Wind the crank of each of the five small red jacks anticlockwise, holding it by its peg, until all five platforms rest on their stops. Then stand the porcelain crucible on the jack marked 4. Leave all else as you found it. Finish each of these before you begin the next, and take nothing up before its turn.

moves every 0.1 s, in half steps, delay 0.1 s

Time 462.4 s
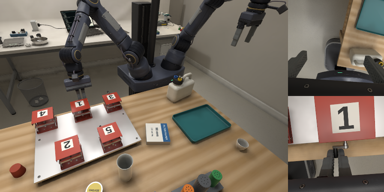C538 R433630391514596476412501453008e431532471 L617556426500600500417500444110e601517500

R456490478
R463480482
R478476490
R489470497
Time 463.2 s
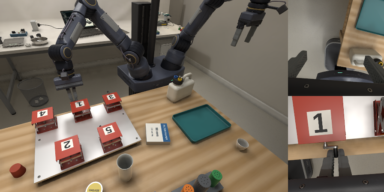C538 R425623387512596475411499454008e432531472 L616555426500600500417500444110e601517500

R547502525
R543516524
R527522516
R518528511
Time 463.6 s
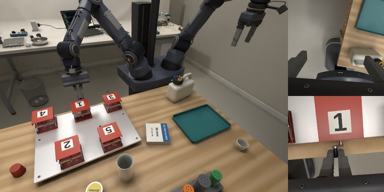C538 R433624391512596475411499454008e435529473 L616555426500600500417500444110e601517500

R504528504
R493530498
R479524492
R468514485
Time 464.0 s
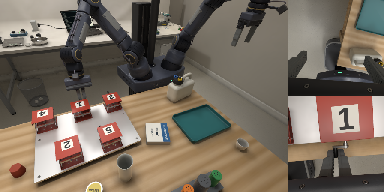C538 R432630391513596476412500453008e431532471 L616555426500600500417500444110e601517500

R459502481
R459488481
R470480487
R481474493
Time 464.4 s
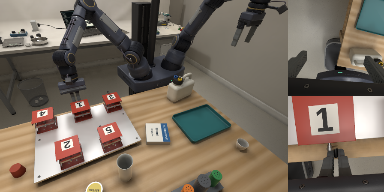C538 R426631388513596477412501453008e428535469 L616555426500600500417500444110e601517500

R493472498
R507468505
R518470511
R527476516
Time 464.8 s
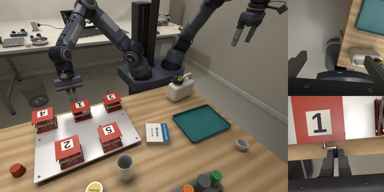C538 R425624387512596476411500454008e431532471 L616555426500600500417500444110e601517500

R530488519
R526498517
R519504512
hold
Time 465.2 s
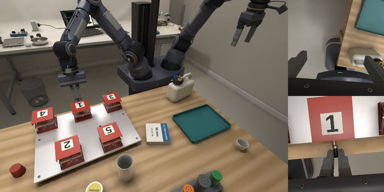C538 R429622389511596475411498454008e434529473 L616555426500600500417500444110e601517500

hold
hold
R509504508502500496518
hold
hold
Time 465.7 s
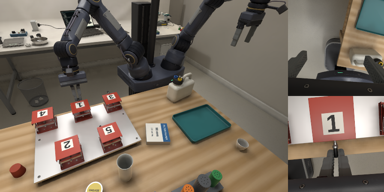C538 R429622389512596475411499454008e434530473 L616555426500600500417500444110e601517500

hold
R500496503
R500478503
R499460501
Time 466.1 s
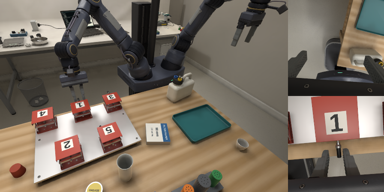C538 R430622390513596476411500454026e434529473 L616555426500600500417500444110e601517500

R482456492
R460466482
R437478468
R419488460
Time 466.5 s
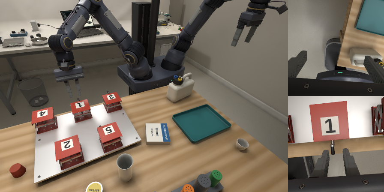C538 R424614387513596476411500454026e432531471 L616555426500600500417500444110e601517500

R410496457
R412498458
R413502457500500503500
R416506460
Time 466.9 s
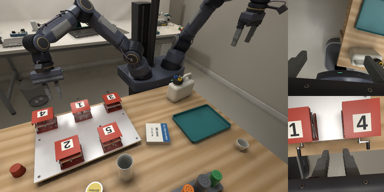C538 R405613376514596476411501454026e422543461 L616555426500600500417500444110e601517500

R439516471
R460526482499500501500
R479540492
R494550500
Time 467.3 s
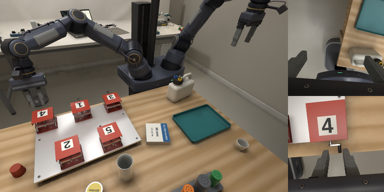C538 R393618370513596476411501454026e417553455 L616555426500600500417500444110e601517500

R501544501
R500532503
R500516503
hold
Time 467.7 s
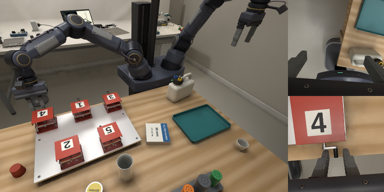C538 R392627370513596476411500454026e416556455 L616555426500600500417500444110e601517500

hold
hold
R501496501500500500482
hold
hold
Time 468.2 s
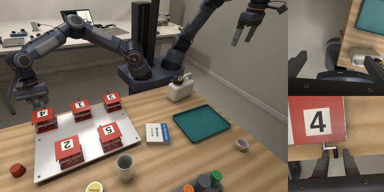C538 R392627370513596476411500454026e416556455 L616555426500600500417500444110e601517500

hold
hold
hold
hold
R500488503500500500497
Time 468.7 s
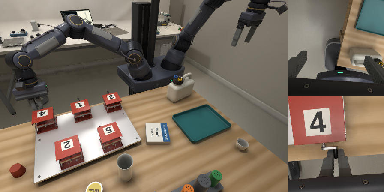C538 R392627370513596476411500454008e416556455 L616555426500600500417500444110e601517500

R501478504500500500506
R512470511
R525470516
R537482523
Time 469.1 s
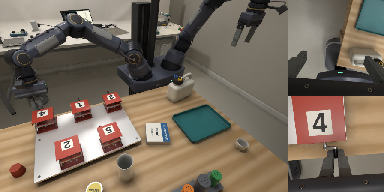C538 R393624370512596475411499454008e417552457 L616555426500600500417500444110e601517501

R541500525
R537514523
R529520517
R518524511e500498503
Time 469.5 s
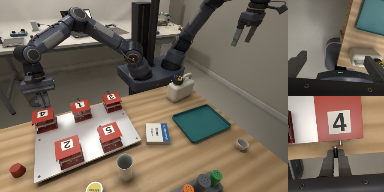C538 R400624374512596475411499454008e419548461 L616556426500600500417500444110e601517500

R508528506
R496530501
R483528493
R470518487
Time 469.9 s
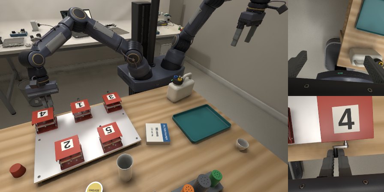C538 R401629374513596476411500453008e417551459 L617556426500600500417500444110e601516501

R460508482
R459492481
R465482485
R479474492
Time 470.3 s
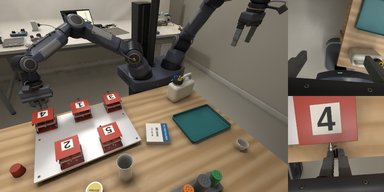C538 R394631371513596476412501453008e416556456 L616555426500600500417500444110e601516500

R489472497
R500470503
R512466508
R523472514
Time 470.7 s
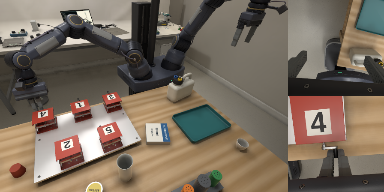C538 R393625370513596476411500454008e417554455 L616555426500600500417500444110e601516500

R529482517
R526492517
R520502514
R514504509
